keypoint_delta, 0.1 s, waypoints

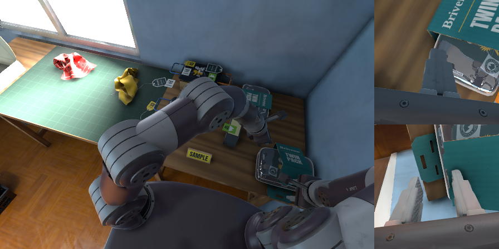R 369 662 149, 8 96 26, 29 -28 92, 42. L 326 654 341, 59 81 1, 1 0 -100, 0. Base. Camera 777, 0 84 54, 100 0 0

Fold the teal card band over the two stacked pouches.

R498527500495500482496509484 L501500500500500500500500500 B500500500
